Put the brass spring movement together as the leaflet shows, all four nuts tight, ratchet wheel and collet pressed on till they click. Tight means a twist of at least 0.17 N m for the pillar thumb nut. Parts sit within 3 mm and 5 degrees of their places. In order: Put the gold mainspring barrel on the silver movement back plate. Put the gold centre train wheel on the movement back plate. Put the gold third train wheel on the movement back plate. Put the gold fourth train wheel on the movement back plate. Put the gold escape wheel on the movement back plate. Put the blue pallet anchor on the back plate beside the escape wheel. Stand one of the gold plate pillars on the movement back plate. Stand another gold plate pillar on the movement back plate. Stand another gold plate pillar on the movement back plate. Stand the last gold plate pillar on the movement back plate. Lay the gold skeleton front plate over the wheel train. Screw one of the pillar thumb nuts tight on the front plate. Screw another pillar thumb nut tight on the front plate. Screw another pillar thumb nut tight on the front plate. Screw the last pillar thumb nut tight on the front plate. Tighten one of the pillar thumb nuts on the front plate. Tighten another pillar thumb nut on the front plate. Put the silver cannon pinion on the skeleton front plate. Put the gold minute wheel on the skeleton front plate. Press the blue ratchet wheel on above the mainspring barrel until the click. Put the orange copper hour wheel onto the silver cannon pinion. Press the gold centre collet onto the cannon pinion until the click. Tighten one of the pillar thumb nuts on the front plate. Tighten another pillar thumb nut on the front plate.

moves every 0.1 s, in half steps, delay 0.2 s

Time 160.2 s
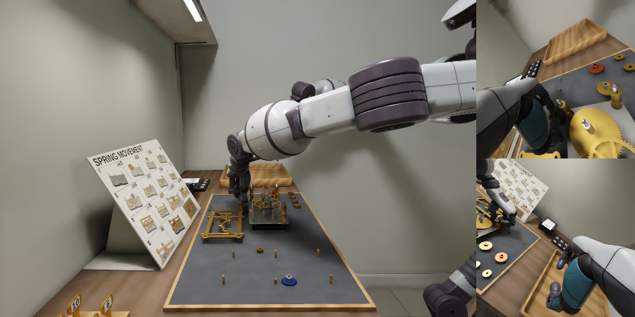C509 R544534577500600500400500494018t524531633i525585635m509554592e675488628 L497577497500600500532500405002t525459632i528429635m509445588e563494380

L503442481500494500500m500500496e503458477
L506438455500484500500e511442450
L510444428502474500500m500500496e518434429
L512454410502470500500e528438413
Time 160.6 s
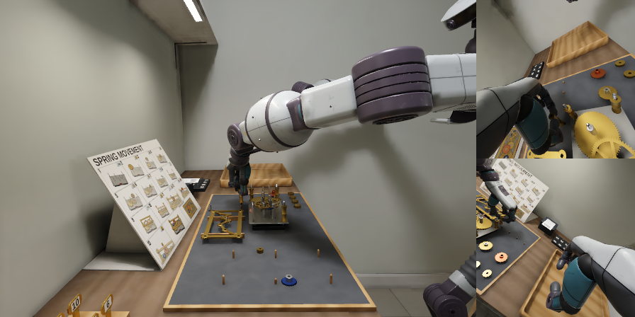C509 R544534577500600500400500494018t524531633i525585635m509554592e675488628 L498567494500600500536500407001t524459632i528430636m509445583e564486374

L513458405500468498500e534440414
L513460405500468498500i501509495m500499498e536446422
L513460407500468498500e540450424
L513462407498468498500e542454427
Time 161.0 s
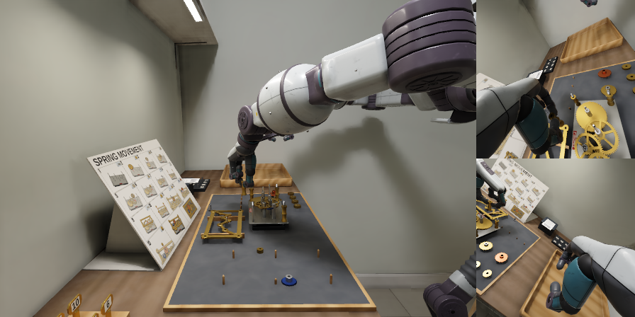C509 R544534577500600500400500494018t524531633i525585635m509554592e675488628 L500557475500600501556501417001t524459632i528430636m509445580e571473355

L511464408498468498500e543462431
L510480416500470498500e542474438
L510502428500474498500e532488453
L508522456498484498500
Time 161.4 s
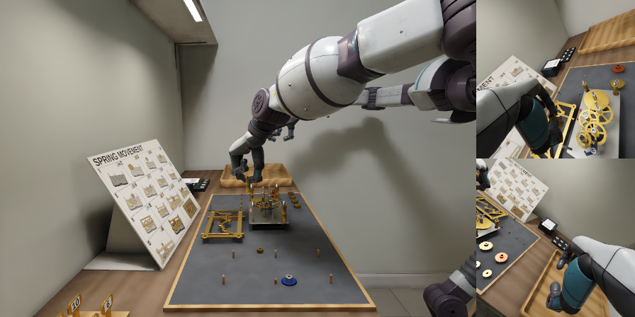C509 R544534577500600500400500494018t524531633i525585635m509554592e675488628 L503549455500600501575501433001t524459632i528430636m509444578e580465340

L500522486
L498518500
L498508502
hold
